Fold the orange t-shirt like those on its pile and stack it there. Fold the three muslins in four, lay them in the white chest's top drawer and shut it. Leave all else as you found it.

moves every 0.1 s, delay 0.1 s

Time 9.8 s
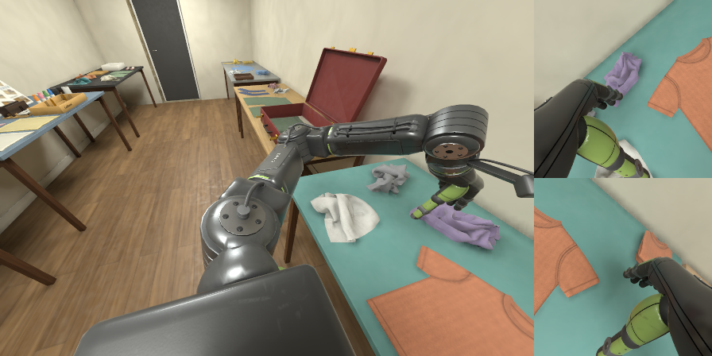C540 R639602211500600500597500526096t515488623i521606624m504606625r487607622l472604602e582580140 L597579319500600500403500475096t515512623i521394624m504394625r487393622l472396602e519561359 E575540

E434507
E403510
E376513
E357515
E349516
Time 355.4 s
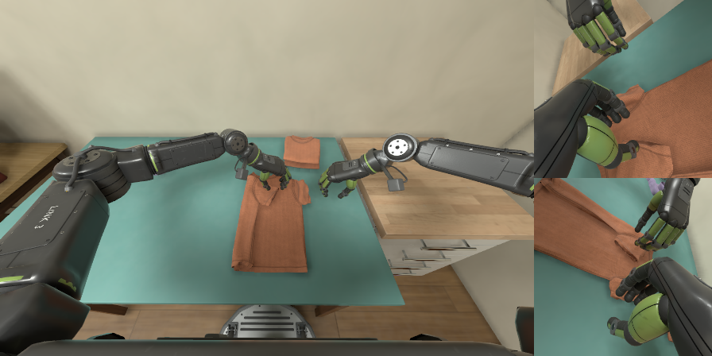C548 R553616340500600500403500525031t515524624i521570626m504570626r488571622l472572610e621548279 L507619349508600501401508491031t515476624i521431625m504429625r488430621l472427609e415565310 E500548

R494502508500498500500 L503499464499500501500t501489498i500506499m500503499
R494503508500497500500 L504498465499500501500t501485496i500508498m500505499
R495504508501497500500 L506498466500501502500t500501500i500499500m499500500
R494502508501498500500 L506498466t499509502i500495501m500499501e500491501
R493503507500497500500 L506499466499500501500
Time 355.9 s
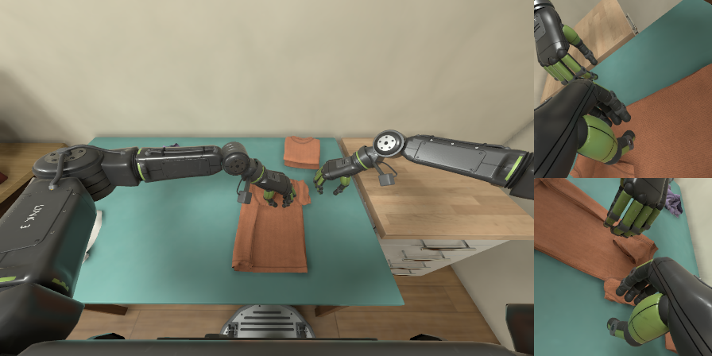C548 R550618345500600500402500521032t515523624i521570626m504570626r488571622l472572610e617549285 L509620331505600501400505492018t516467622i521435624m504431624r488430621l472428609e411562309 E500548

R492504507500497500500 L506499467499500501500
R492505507500497500500 L508500468
R491505507500497500500 L509501469500501501500
R491506507501496500500 L510504469
R490508507501496500500 L512507469500501501500
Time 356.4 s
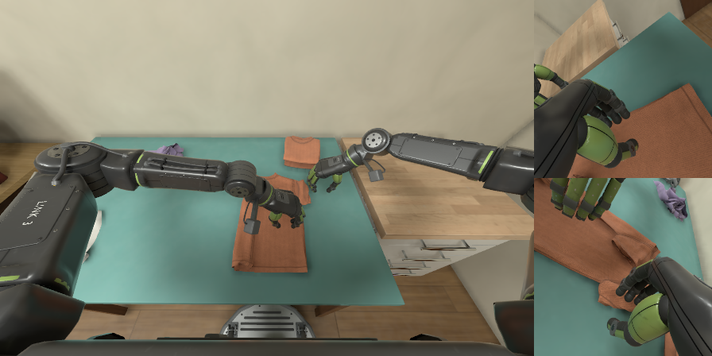C548 R546621350500600500401500515032t515523624i521570626m504570626r488571622l472572610e613551291 L514620313503600500400503492029t515475624i521431625m504430625r488430621l472428609e413560310 E500548

R489509507500496500500 L514510470500502501500e518507506
R488509507500496500500 L515512470500502501500
R487511506500496500500 L516513471500502501500
R487511506500495500500 L517514472500502501500
R489509505501496500500 L514512479500502500500
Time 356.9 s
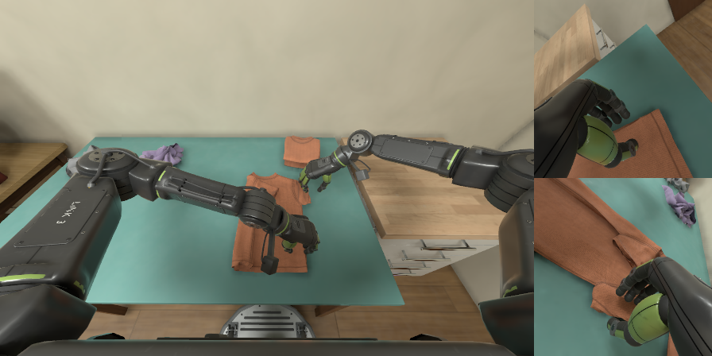C548 R540627354500600500400500506032t515523624i521570626m504570626r488571622l472572610e606555297 L522627298501600500400501495029t515475624i521431625m504430625r488430621l472428609e423565313 E500548

R492505503501498500500e491502507 L509508486
R495502501 L504503492
L501500497500500500500
hold
L499499499
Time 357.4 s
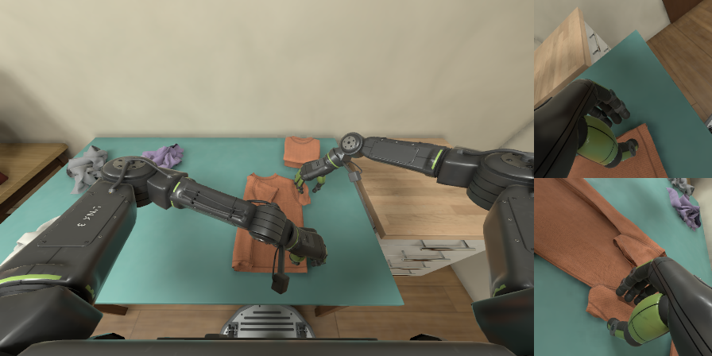C548 R537630356500600500400500503032t515523624i521571626m504570626r488571622l472572610e602557300 L526631292500600499400500496029t515475624i521431625m504430625r488430621l472428609e429571313 E500548

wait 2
R500501499 L499501499
R500505499 L499504499
R500508500 L499508498
R500509500 L499509498
R500510499 L499510498
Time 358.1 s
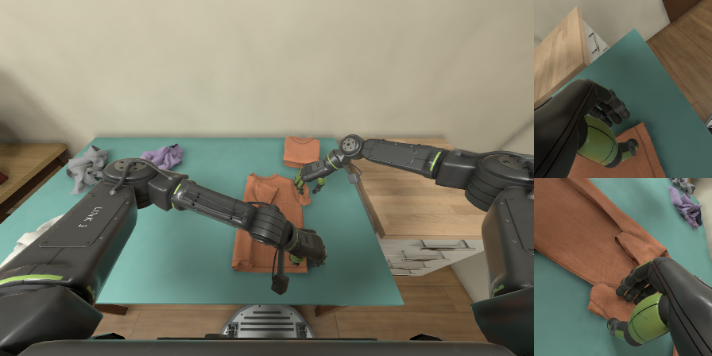C548 R538632356500600500400500504032t515523624i521571626m504570626r488571622l472572610e602559300 L526633292500600500400500496029t515475624i521431625m504430625r488430621l472428609e429573313 E500548

R499510499 L499510498
R499508499 L500507498501500500500
R500504499 L500504499
R500501499 L499502499
R499500499
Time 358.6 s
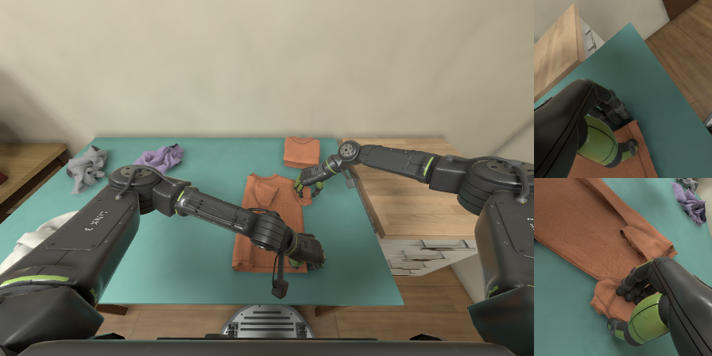C548 R538638356500600500400500504032t515523624i521571626m504570626r488571622l472572610e601562301 L526638292500600500400500496029t515475624i521431625m504430625r488430621l472428609e429576312 E500548

hold
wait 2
R499500499m500501499 L499500499
R499501499 L499501499
R499501499 L499501499
L499501499
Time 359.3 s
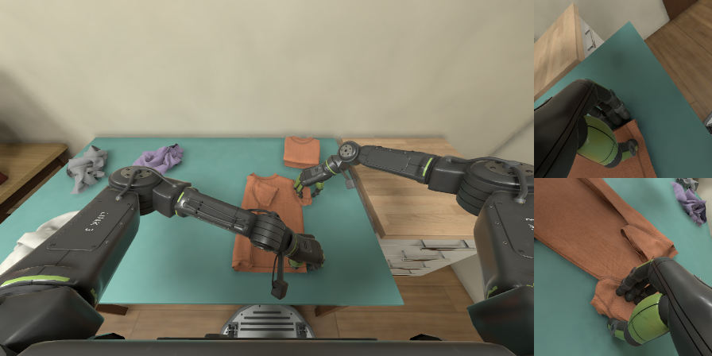C548 R538638356500600501400500504032t515523624i521570626m504570625r488571622l472572610e601562301 L526639292500600500400500496029t515475624i521431625m504430625r488430621l472428609e429577312 E500548

R499501499 L499502499
Rm501501501 Lt500501500
hold
L499502500
Rm500501501 Lt501501501
R500501499499499499500i499501500
Lt500501501
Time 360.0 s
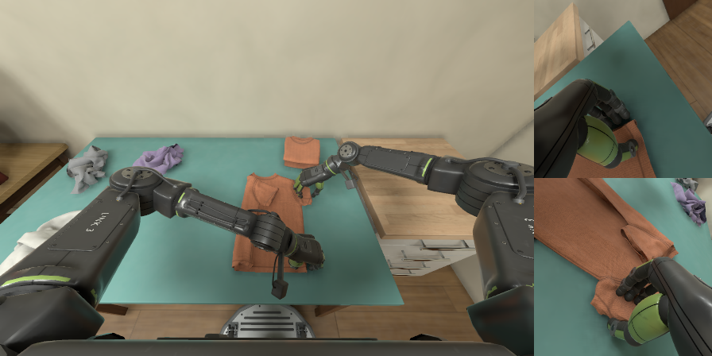C548 R538638356500600501400500504032t515523624i521570625m505570625r488571622l472572610e601563301 L526639292500600500400500496030t515476624i521431625m504430625r488430621l472428609e429577312 E500548

hold
Rt500502500i500498500m499499501r500497500l500498500 L499502499t500499500i500501500m500502500r500502500l500502500
Rt500505500i501495500m500496500r500495500l500495500 Lt500495500i500504500m500505500r500504500l500505500
R499501499r500495500 L498501499l500505500
R499501499t500504500i500495500m500495500r500494500l500495500 L497501499t500495500i500504500m500505500r500504500l500505500
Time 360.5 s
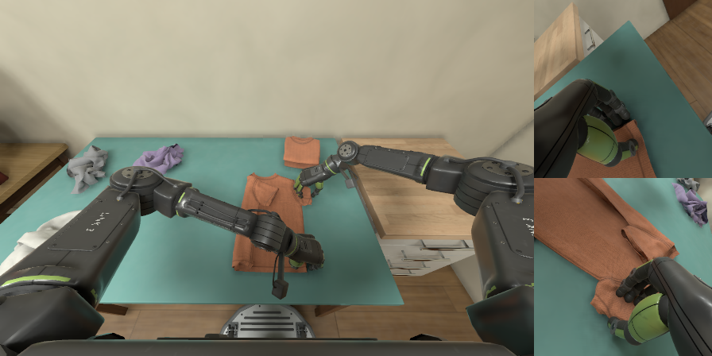C548 R538638357500600500400500503027t515526624i521568625m504568625r488568622l472569610e600563301 L526639292500600500400500496026t515474625i521433625m504433625r488433621l472431609e430577312 E500548

R499501499t500504500i500495500m500496500r500494500l500494500 L498501499500500500500t500495500i500504500m500505500r500504500l500505500
Rt500504500i500495500m500496500r500494500l500494500 L498501499t500495500m500505500r500504500l500505500
R500502499t500504500i500495500m500496500r500494500l500494499 Li500504500m500505500r500504500l500505500
R500502499t500504500i500495500m500496501r500494500l500493499 L498501499t500495500i500504501m500505500r500504500l500505500
R500501499t500504500i500495500m500497501r500494500l500494500 L498501499t500495500m500505500r500504500l500505500
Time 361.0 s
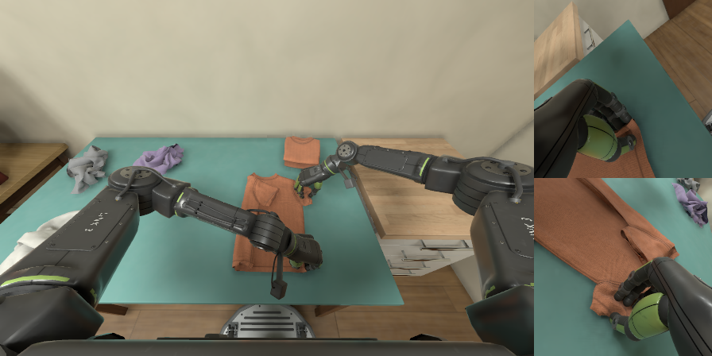C548 R537638357500600500400500503014t515532624i521561625m504561625r488559622l472561609e600563302 L525639292500600500400500496013t514468625i521438625m504440626r488438621l472438609e429577312 E500548

R500501499t500504500i500495500m500496501r500494500l501495500 L498501500t501495500i500505500m500505500r500504500l500505500
R499502499t500504500i500494500m500495500r500494500l501495500 L498501500t501494500i500507500m500506500r500504500l500505500
Rt500505500i500494500m500495500r500494499l500495500 Lt501494500i500507500m500506500r500504500l500505500
Rt500505500i500494500m500495500r500494499l500495500 Lt500494499i500507499m500506499r500504500l501505500
Rt500505500i500493499m500496500l500496500 Lt500492499i500508498m500507499r500504500l501505500
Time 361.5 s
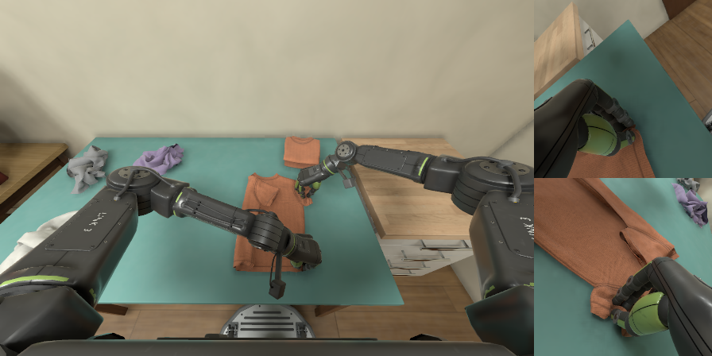C548 R536638357500600500400500503002t515537625i521554626m504554625r488550622l472552609e600563302 L525639292500600500400500497001t515462625i521446626m504448626r488445621l472446609e428577312 E500548

Rt500506499i500493498m500495500 Lt500494499i500504499m500502499r500508500l501504500
Rt500507499m500495500 Lt501488497i500507498m500504498l500503500
Rt500503499i500497499m500495500 L498502499t502481493i499511496m501506496
Rt500510497i499495498m500499499 Lt502478491i499513495m501508496
Rt501517495i498491497m500497498 L499502499
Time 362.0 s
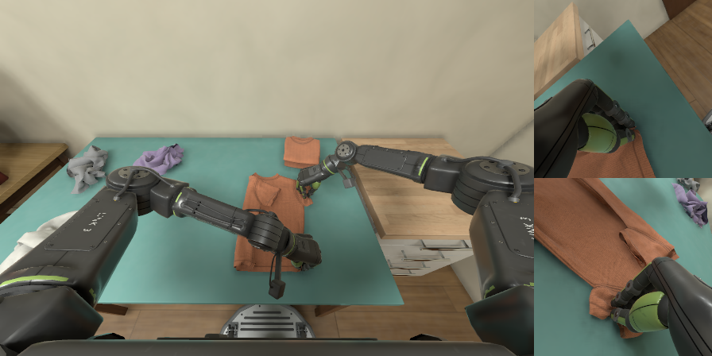C548 R536638357500600500400500503000t515536626i522550626m504549626r488547621l472549609e600563302 L525639292500600500400500497000t515461625i521447626m504449626r488453622l472451609e428577312 E500548

Rt502524491i498488495m500496497
hold
R501501499t502522492
hold
R500499499 L499501499
R499494499500501499500 L498498499500500499500
R498487499500501497500 L497495499500500497500
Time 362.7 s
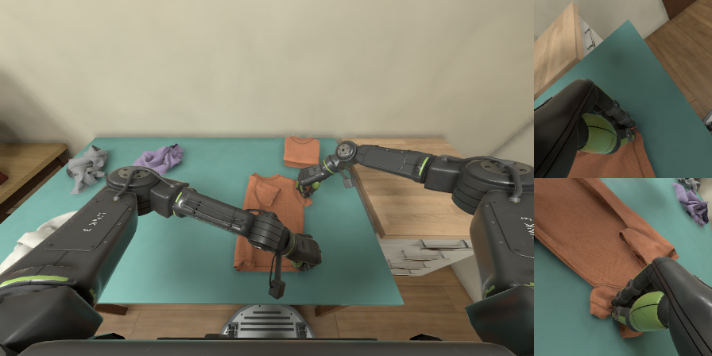C548 R536638356501600500400501503000t515539625i521551626m503549625r488547621l472549609e599563302 L525639292500600500400500497000t516461625i522448626m504449626r488453621l472451609e428576311 E500548

R495480499500501496500 L496491499500500495500
R492477498500500496500 L495489498500500494500
R491478499500500495500 L494489499500500494500
R489480499500500495500 L493491499500500494500
R488482499500500496500 L493492500500500494500
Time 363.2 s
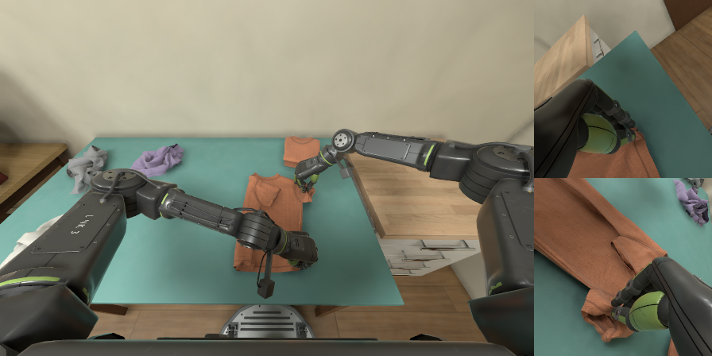C548 R534628356508600500400508504000t515539625i521551626m503549625r488547621l472549609e599555303 L523634292510600500401510497000t516461625i522447626m504449626r488453621l472451609e422577310 E500548

R486483499500500496500 L492492499500500494500
R483483500500500495500e485484508 L491492499500500494500
R481484499500500495500e483485509 L491493499500500494500
R479485499500500495500e481487509 L489493499500500493500
R479487499500500496500e480487509 L490494499500500494500
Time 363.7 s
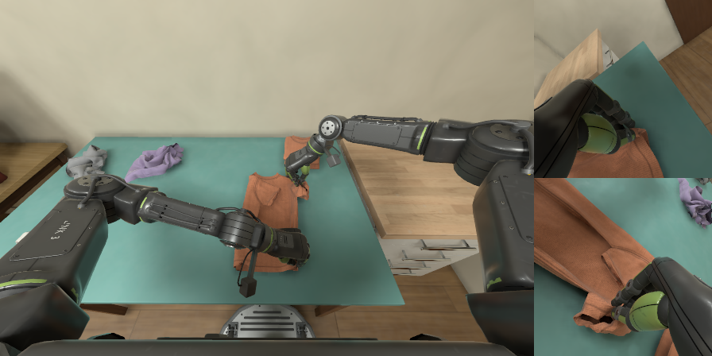C548 R526619356517599499402517504000t515539625i521551626m503549625r488547621l472549609e592547307 L519630292521598500402521497000t516461625i522447626m504449626r488453621l472451609e412577306 E500548

R483492499500500497500e484493507 L492497499500500496500
R490494500500500498500 L495497499500500497500
R496498499
L500499499
hold
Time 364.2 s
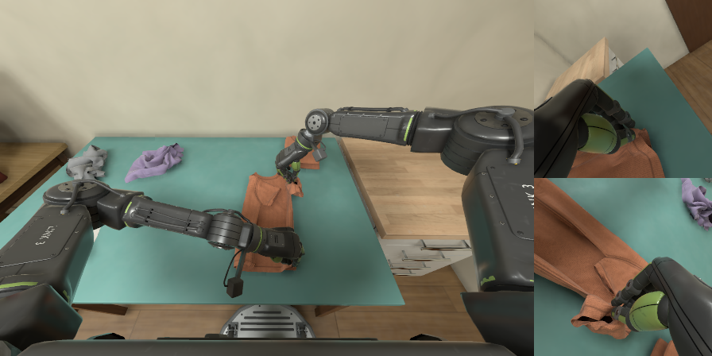C548 R520616356521598499402521504000t515539625i521551626m503549625r488547621l472549609e586543310 L516628292527596500404527497000t516461625i522447626m504450626r488453621l472451609e406577302 E500548

Lm500506497
hold
hold
L500500499
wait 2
R495499499500500499500 L498499499501500498500
R489499499500500497500 L495500499501500496500
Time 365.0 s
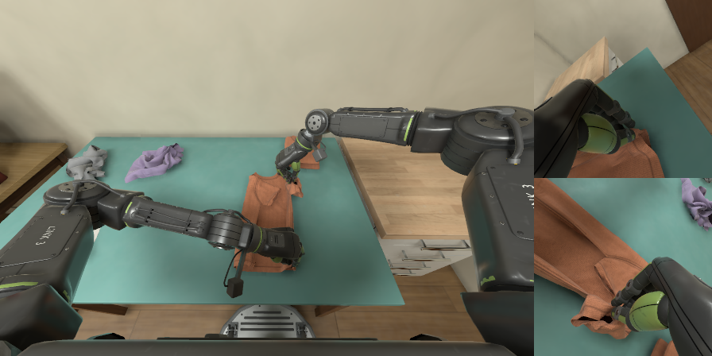C548 R519616356521598499402521504000t515539625i521551626m503549625r488547621l472549609e586543310 L516628292528596500404528497000t516461625i522447626m504450626r488453621l472451609e405577302 E500548

R482500499500500496500 L491501499500500494500
R479502499500500495500 L489501499500500493500
R479504499500500494500 L490501499501500493500
R480504499501500495500e472497508 L491502498501500493500
R482505499501500495500 L492503498500500493500
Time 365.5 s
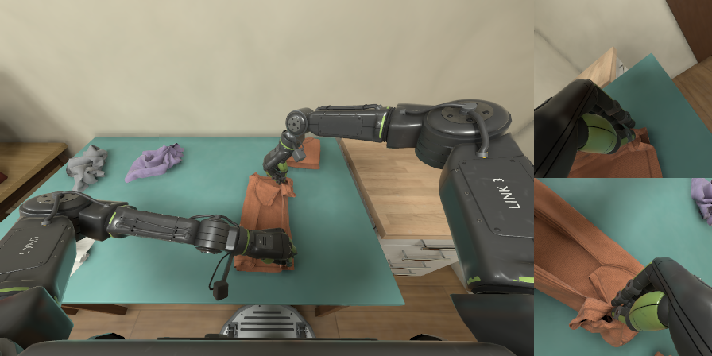C548 R510617356530595499405530504000t515540625i521551626m503549625r488547621l472549609e576543313 L512629292539592502408539497000t515461625i522447626m504450626r488453621l472451609e398579296 E500548

R484505499500500495500 L492503499500500494500
R485508499500500495500 L493503499500500494500
R486510500500500495500 L494504499501500494500
R487512499500500495500 L494505499500500494500
R487514499500500495500 L494506499500500495500
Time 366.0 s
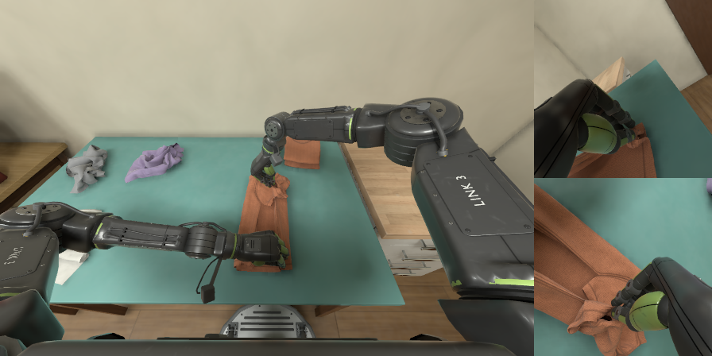C548 R501622356539592498408539504000t515540625i521551626m503549625r488547621l472549609e562543316 L508631292550587502413550497000t515461625i522447626m504449626r488453621l472451609e392580290 E500548

R488516499500500496500 L494507499500500495500
R490517498500500496500 L495508498500500495500
R493514499501500496500 L497506499501500496500
R495510499 L499504499
R498504499 L500501499500500499500
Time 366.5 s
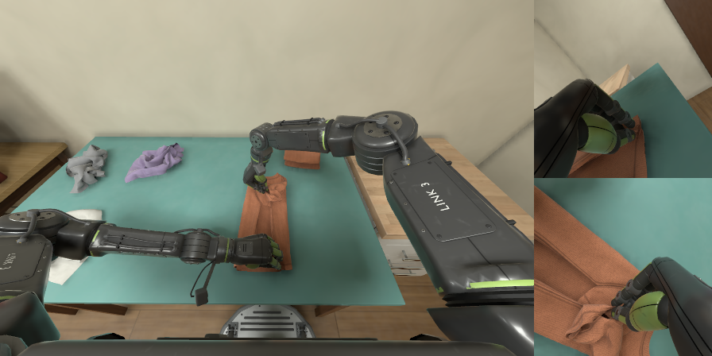C548 R496631356546589498412547504000t515540625i521551626m503549625r488547621l472549609e551549316 L506635292557582502418557497000t515461625i522447626m504449626r488453621l472451609e389581286 E500548

L501500499
R501499499500499500500
hold
R501499499500500500500
hold
hold
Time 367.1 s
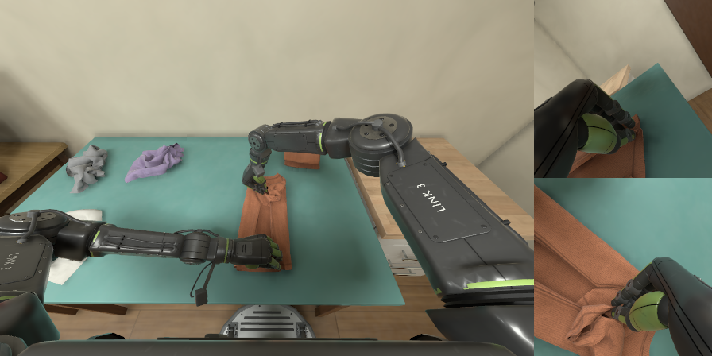C548 R496631356547588499412547503000t515540625i521551626m503549625r488547621l472549609e550550316 L506635292558582502418558497000t515461625i522447626m504449626r488453621l472451609e389581286 E500548

R502499499
R503499499e499498500 L502499499
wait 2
R501498499
hold
R501499500
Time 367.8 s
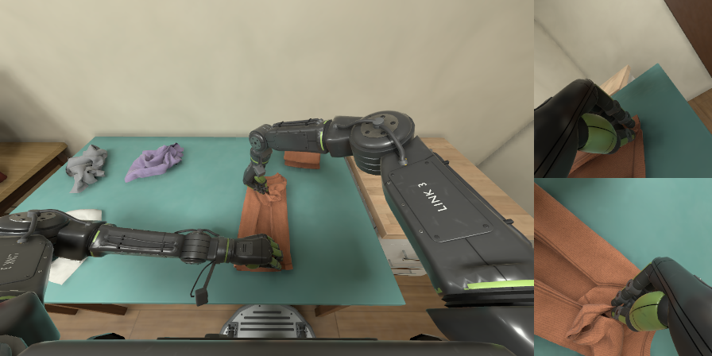C548 R496631356547588499412547503000t515540625i521551626m503549625r488547621l472549609e550549316 L506635292558582502418558497000t515461625i522447626m504449626r488453621l472451609e389581286 E500548

R499499501 L500499499
R498500503 L498499499
R497500504 L497500499
R496501505 L496500499
R496501506e490513499 L496499499500500501500e499497499
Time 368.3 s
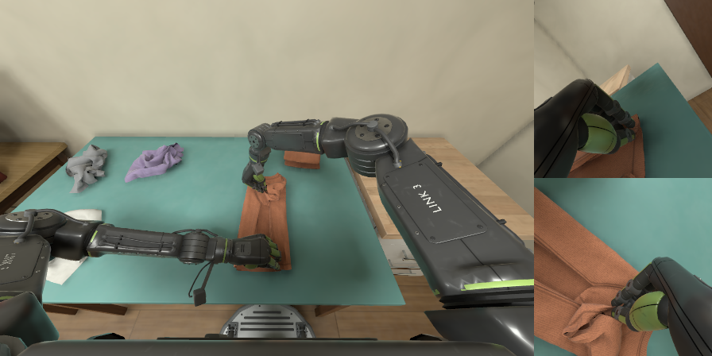C548 R495631358547588499412547503000t515540625i521551626m503549625r488547621l472549609e548551316 L505635292558582502418558497000t515461625i522447626m504449626r488453621l472451609e389581286 E500548

R497500505e492514499 L497499498e499494501
R498500504e493511499 L498500498e500495502
R499500502500500500500e494507499 L499500499e500497501
R500500500 Le500498501
hold
